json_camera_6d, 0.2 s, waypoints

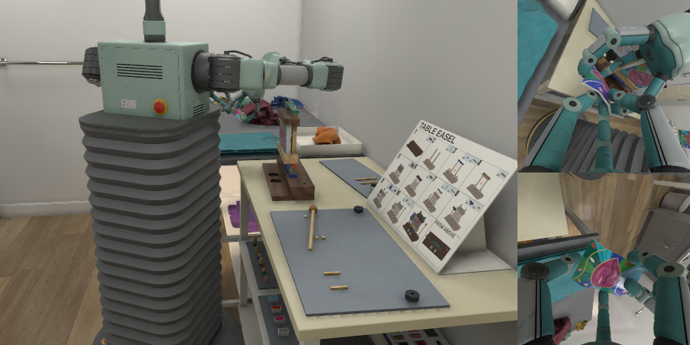R -83 -237 1748, -57 70 43, -76 -64 5, 77, tips 0 -45 146, 41 23 146, -41 23 146. L -120 -258 1743, 78 63 -6, 54 -71 -46, 3, tips 0 15 146, 6 -2 147, -7 -4 147. Base. Camera 571, 2 -94 -33
{"right": {"position": [-0.083, -0.237, 1.748], "rotation": [-0.311, 0.304, -0.900, -0.764, -0.644, 0.046], "gripper": 0.077, "thumb": [0.000, -0.045, 0.146], "index": [0.041, 0.023, 0.146], "middle": [-0.041, 0.023, 0.146]}, "left": {"position": [-0.120, -0.258, 1.743], "rotation": [0.328, -0.327, 0.886, 0.539, -0.706, -0.459], "gripper": 0.003, "thumb": [0.000, 0.015, 0.146], "index": [0.006, -0.002, 0.147], "middle": [-0.007, -0.004, 0.147]}, "base": [0.000, 0.000, 0.000]}

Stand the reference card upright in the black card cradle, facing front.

{"right": {"position": [-0.082, -0.237, 1.748], "rotation": [-0.311, 0.304, -0.900, -0.764, -0.644, 0.046], "gripper": 0.063, "thumb": [0.000, -0.045, 0.146], "index": [0.039, 0.022, 0.146], "middle": [-0.039, 0.023, 0.146]}, "left": {"position": [-0.120, -0.258, 1.743], "rotation": [0.328, -0.327, 0.887, 0.539, -0.706, -0.459], "gripper": 0.000, "thumb": [0.000, 0.013, 0.146], "index": [0.001, 0.000, 0.144], "middle": [-0.001, -0.001, 0.144]}, "base": [0.000, 0.000, 0.000]}
